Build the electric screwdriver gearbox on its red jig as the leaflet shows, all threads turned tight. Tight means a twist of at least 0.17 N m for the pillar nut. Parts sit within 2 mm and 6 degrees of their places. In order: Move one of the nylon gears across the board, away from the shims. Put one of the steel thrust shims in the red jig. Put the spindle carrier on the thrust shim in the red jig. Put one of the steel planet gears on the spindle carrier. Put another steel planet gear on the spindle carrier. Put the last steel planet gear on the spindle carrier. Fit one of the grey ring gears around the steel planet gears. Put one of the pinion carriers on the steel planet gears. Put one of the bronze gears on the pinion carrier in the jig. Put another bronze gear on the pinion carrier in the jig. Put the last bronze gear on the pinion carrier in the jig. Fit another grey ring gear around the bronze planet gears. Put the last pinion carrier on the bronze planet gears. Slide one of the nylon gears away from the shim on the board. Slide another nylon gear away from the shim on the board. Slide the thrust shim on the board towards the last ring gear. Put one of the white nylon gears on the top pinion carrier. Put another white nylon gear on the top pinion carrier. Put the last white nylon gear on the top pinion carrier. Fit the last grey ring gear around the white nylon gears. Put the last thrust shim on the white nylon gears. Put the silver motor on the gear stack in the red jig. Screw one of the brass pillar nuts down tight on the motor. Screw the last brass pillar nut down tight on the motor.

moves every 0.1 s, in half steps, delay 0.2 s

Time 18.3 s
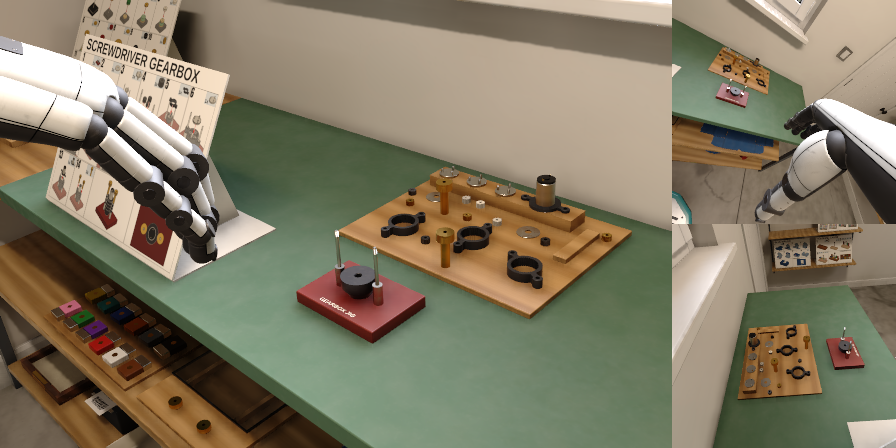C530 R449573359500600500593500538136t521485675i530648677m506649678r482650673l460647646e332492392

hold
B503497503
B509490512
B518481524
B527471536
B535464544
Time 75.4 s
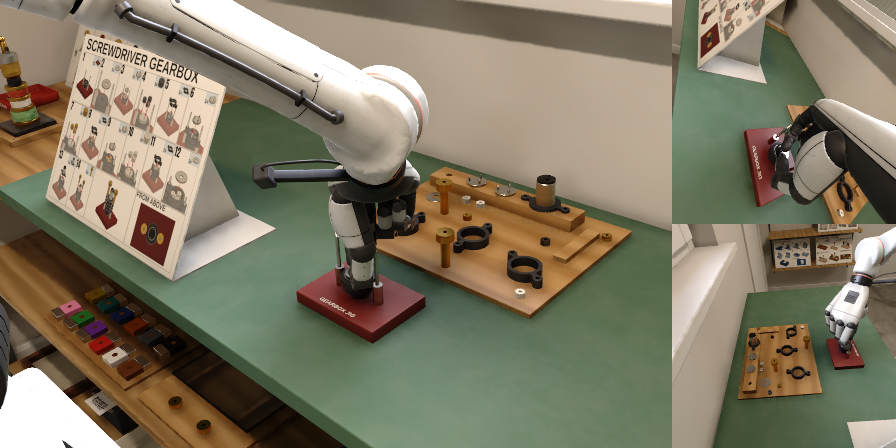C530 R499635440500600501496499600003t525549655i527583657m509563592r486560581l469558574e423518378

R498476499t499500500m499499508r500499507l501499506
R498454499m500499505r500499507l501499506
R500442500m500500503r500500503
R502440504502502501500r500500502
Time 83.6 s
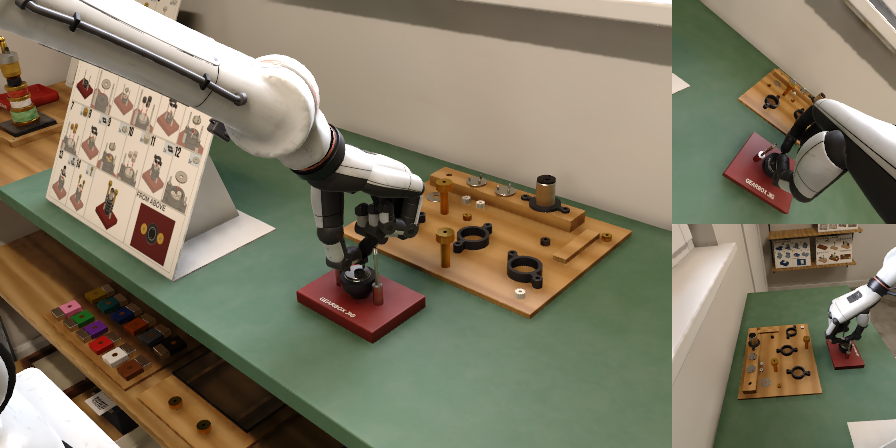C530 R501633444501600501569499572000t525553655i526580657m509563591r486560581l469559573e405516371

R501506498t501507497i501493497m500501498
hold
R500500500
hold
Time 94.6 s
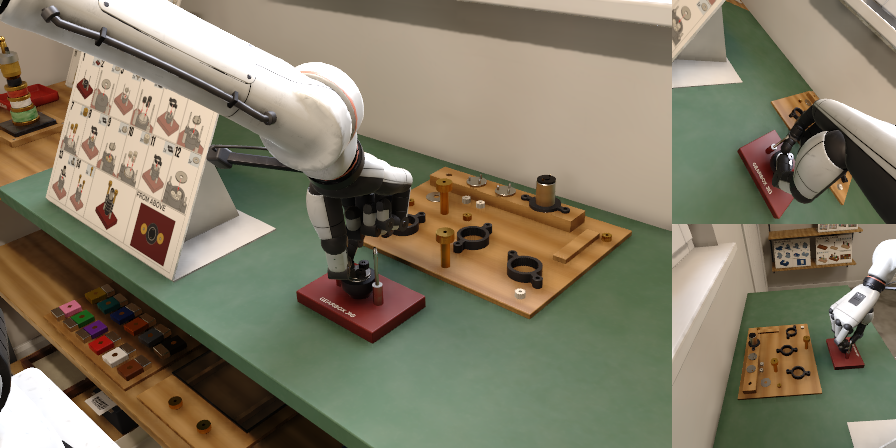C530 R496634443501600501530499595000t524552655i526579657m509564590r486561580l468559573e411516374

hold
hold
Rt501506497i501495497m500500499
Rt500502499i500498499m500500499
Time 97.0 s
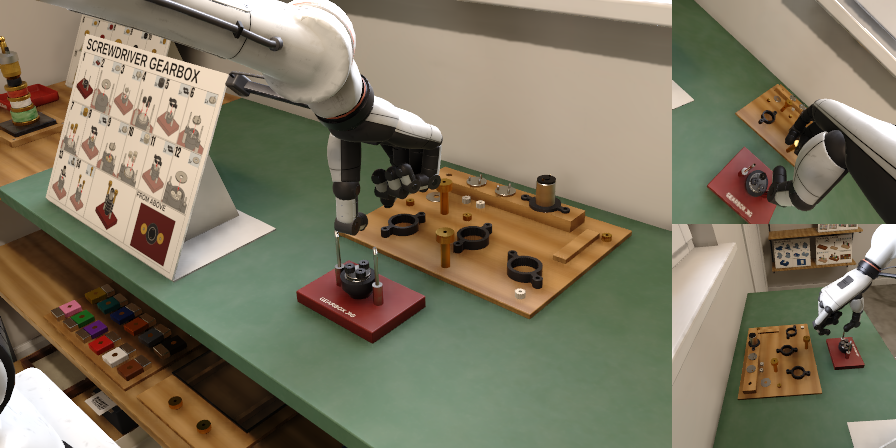C530 R507621450499600500561500579028t523532656i523600656m509562605r486557594l470556585e409516373

R535508523501534496500
R534510525501534496500
R534508525500532497500
R535510523500532497500
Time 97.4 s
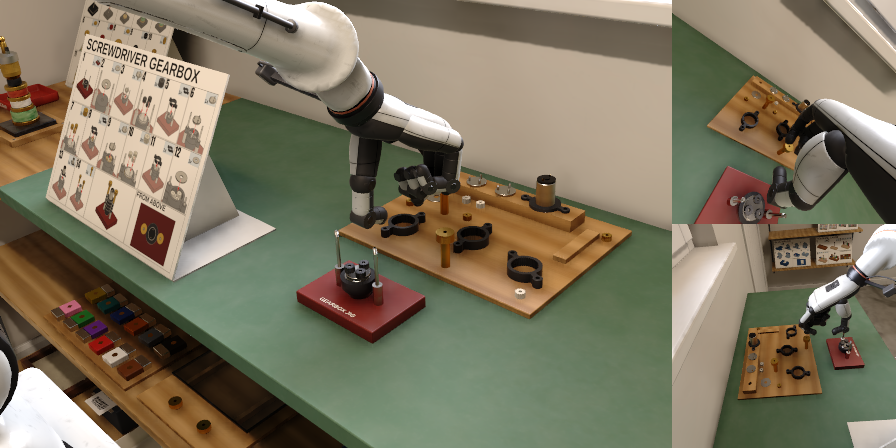C530 R515623456500600500580500560028t523532655i523601656m509562605r486557594l470556585e414516377

R536510521500534497500
R537510524500536497500
R538510525500536497500
R538512525498536496500
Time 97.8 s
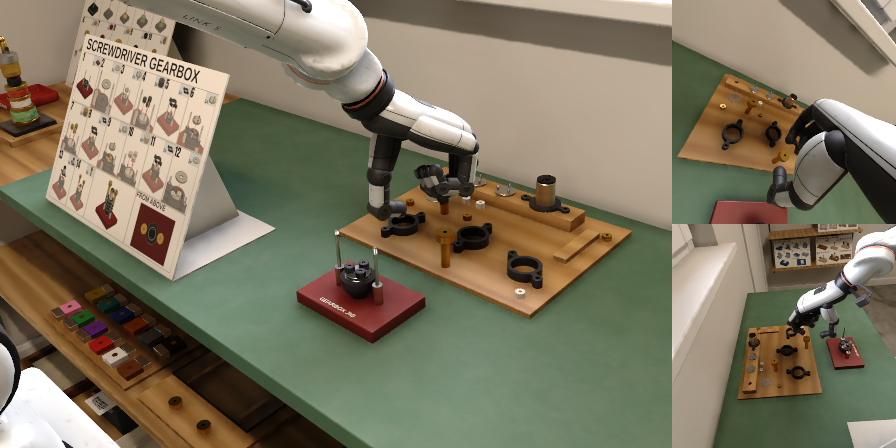C530 R522625460500600501591500542028t523532655i523601656m509562605r486557594l470556585e420518383

R537510524498536496500
R537510524500536497500
R535512523500534497500
R536518521498534499500
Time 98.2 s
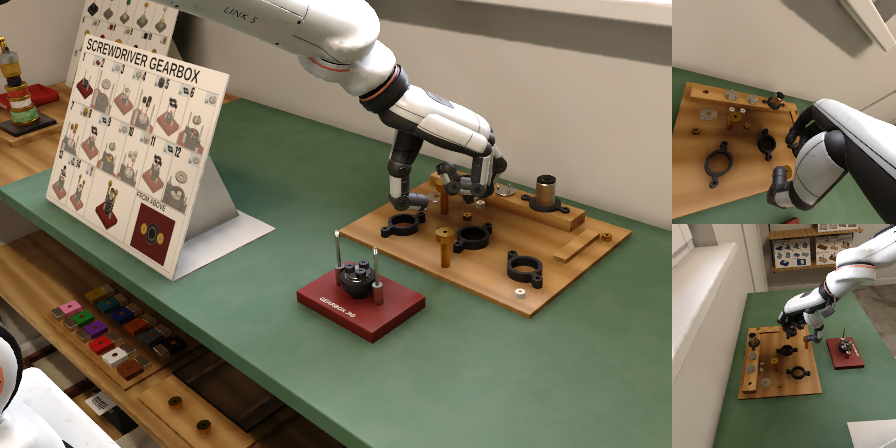C530 R531628467500600500599500512028t523532655i523601656m509562605r486557594l470556585e428521393

R534522522498534499500
R525528516498526499500
R516532509498514499500
R508524503501506498500
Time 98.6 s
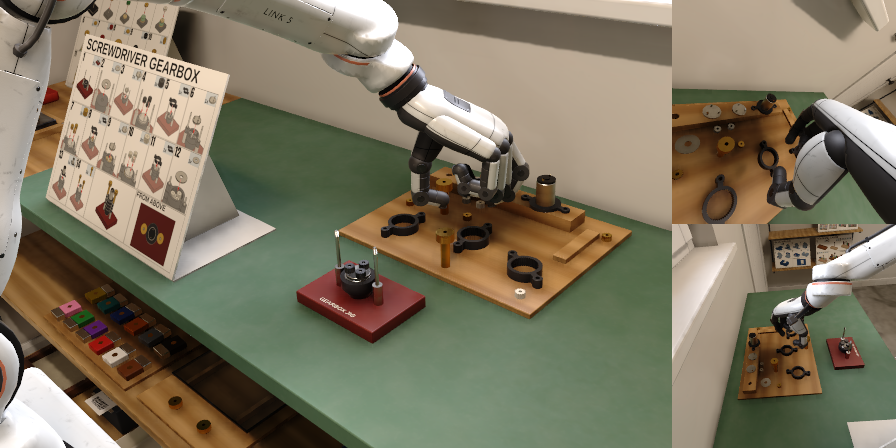C530 R538631472500600500599500489028t523532655i523601656m509562605r486557594l470556585e437528403

R502510501501502498500
hold
R498498499
hold
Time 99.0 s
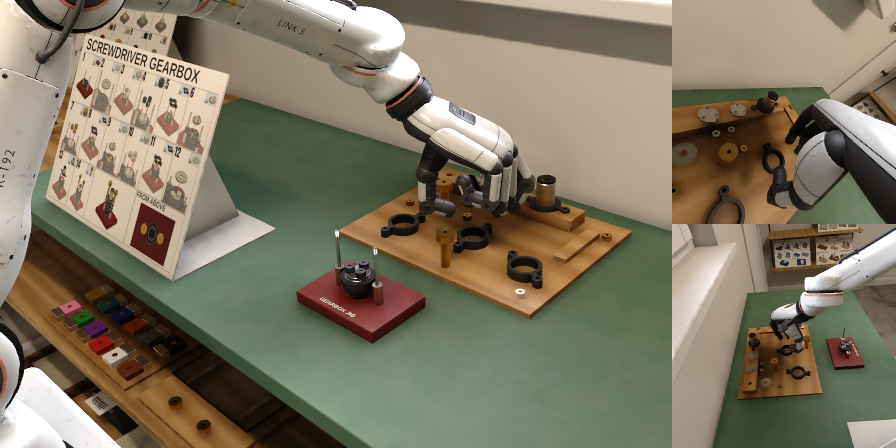C530 R541636473501600500598499481028t523532655i523601656m509562605r486557594l470556585e440531407

R498510499
R498526499500498500500
R500536497
R500536497
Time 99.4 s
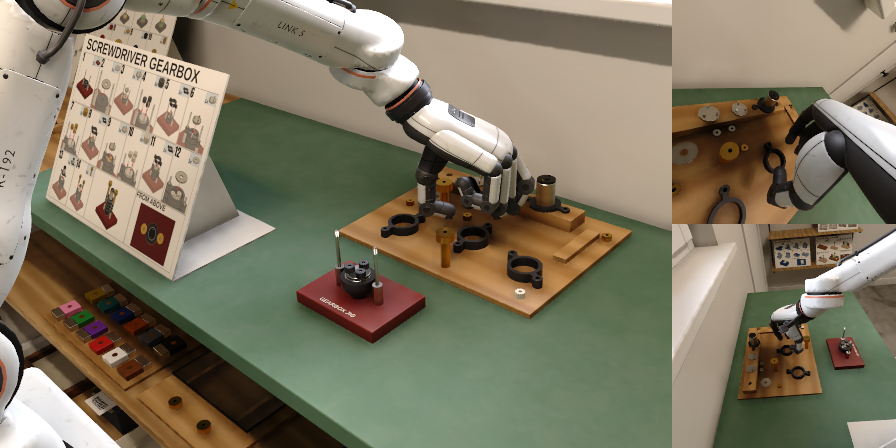C530 R540638473501600500598499482028t523532655i523601656m509562605r486557594l470556585e440531407

R498528499
R498522499
R501510498
R500502497
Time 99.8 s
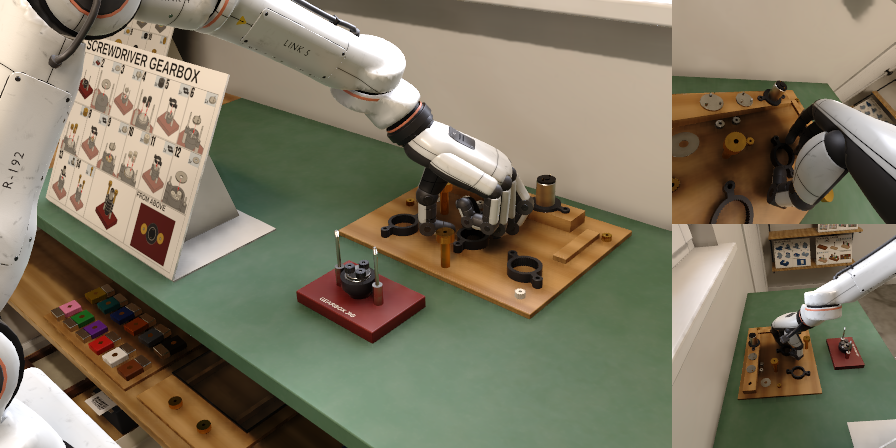C530 R540645473501600500598499482028t523532655i523601656m509562605r486557594l470556585e442533409

hold
R498498499t500507500i500496500
Rt501508500i501495500
Ri501495500
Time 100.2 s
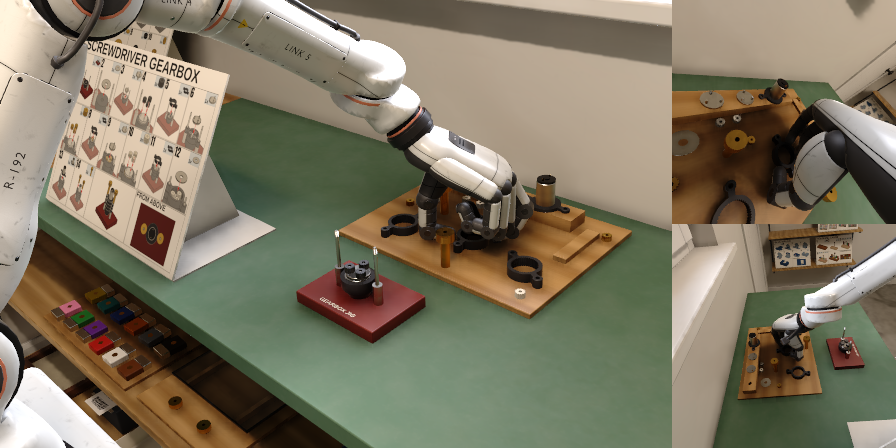C530 R541646473501600500598499482028t523532655i523601656m509562605r486557594l470556585e442533409

Rt500501499i500498499l500500499
Rt500504498i500495498m500500497r500500496l500500497
Rt500508497i501492497m500500495l501500496
R500496497t501508497r500500496l501501496
R500486497t501508497i501492497m500500496r500500496l501501496
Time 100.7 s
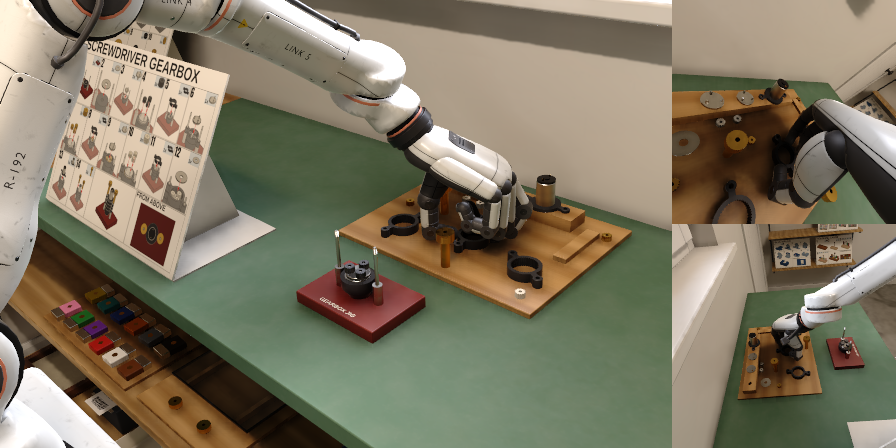C530 R541646473501600500598499482023t524536655i524599656m509562604r486557593l470556584e442533409

R500476500m500500496r500500496
R500466500t501508498m500500496r500501496l501501497
R498464499m500500496r500501496l500501497
R498476499m500500496r500501496l500501497
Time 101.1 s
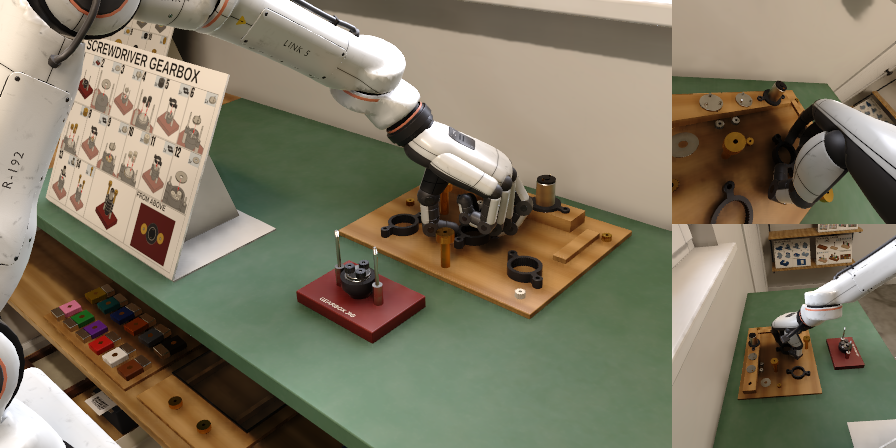C530 R541644473501600500598499482022t524537654i524598656m509562598r486557587l470557579e442533409

Rm500500496r499501496l500501497
Rm500500496l500501497
R500498497
Rm500502498r500502498l500501498
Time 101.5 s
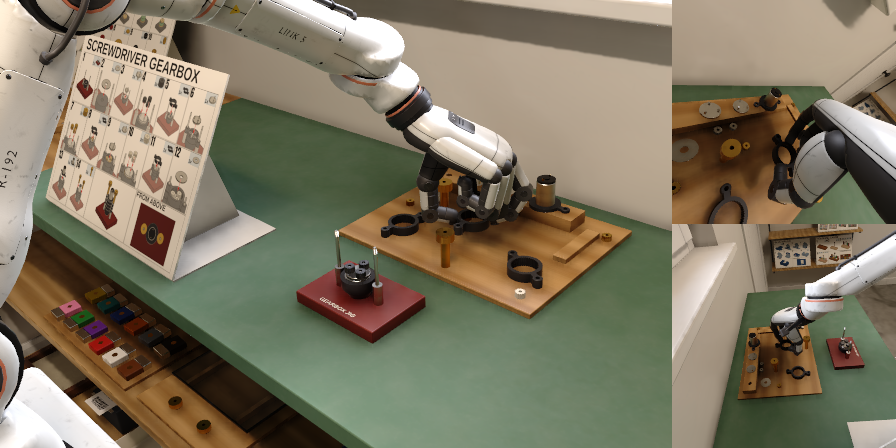C530 R541639473501600500598499482022t524537654i524598656m509563593r486558582l470558575e441532408

hold
R497482498500496500500
R492460494500492500500
R483450485500484500500
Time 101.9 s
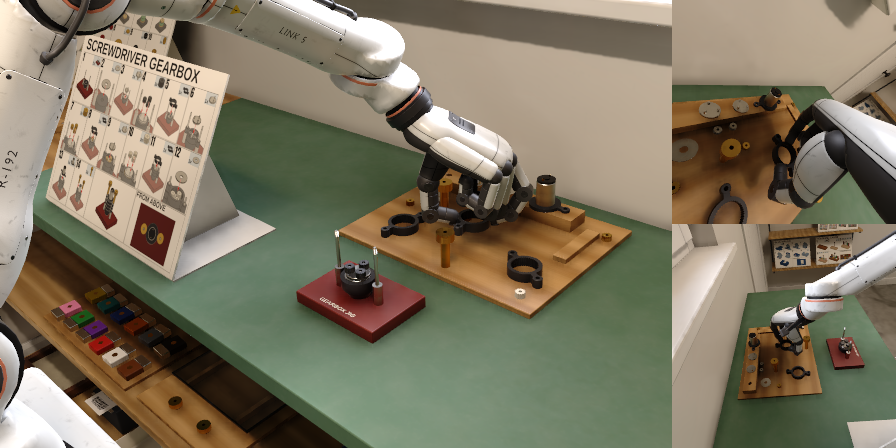C530 R541639473501600500598499482023t524537654i524598656m509564589r486560579l469560572e441532408

R474456478500474500500
R469468475500466500500
R467478474502464501500
R467486474500464503500
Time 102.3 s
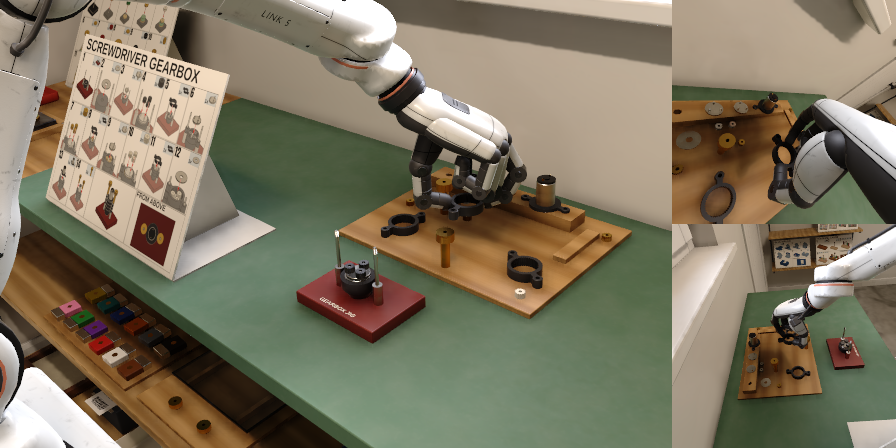C530 R537631471501600500600499495023t524537654i524598656m509564589r486560579l469560572e435526401

R466488472500464503500
R466488472502464501500
R466486472502464501500
R467488474502464501500
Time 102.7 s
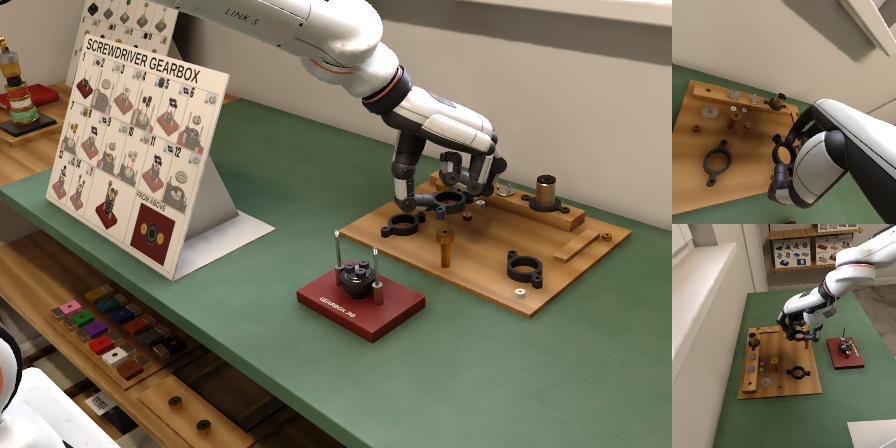C530 R530628465501600499597499523023t524537654i524598656m509564589r486560579l469560572e428521391

R467488474502466501500
R467490474500466503500
R469488475500466503500
R470490476500466503500
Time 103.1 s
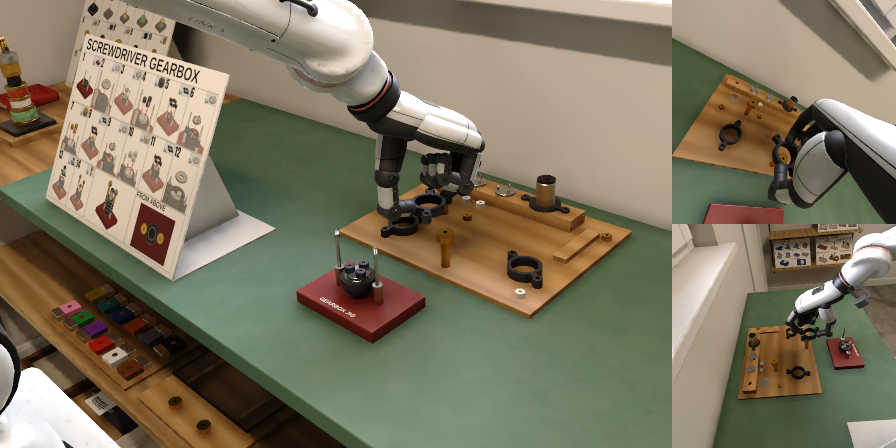C530 R523625460502600500588498548023t524537654i524598656m509564589r486560579l469560572e421518383

R469488475500468503500
R467490474502466504500
R466488475502464504500
R468488476500464503500
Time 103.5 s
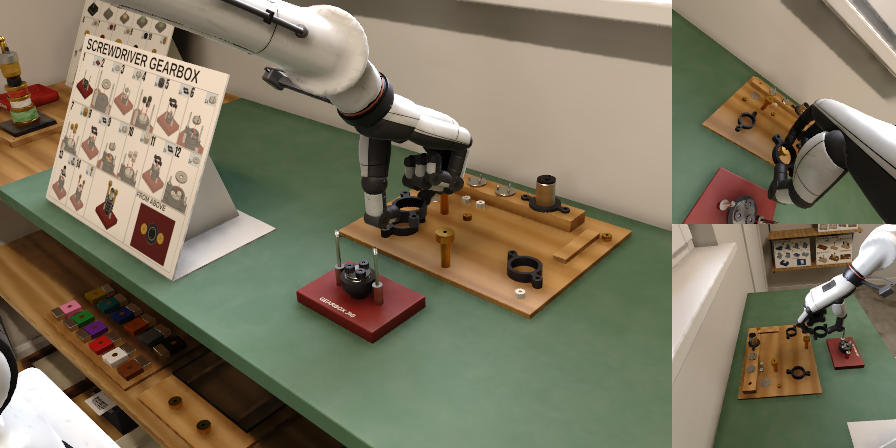C530 R516623455502600500573499568023t524537654i524598656m509564589r486560579l469560572e415517378

R466486475500462503500
R466488475502464504500
R466490475502464504500
R466492475500464503500
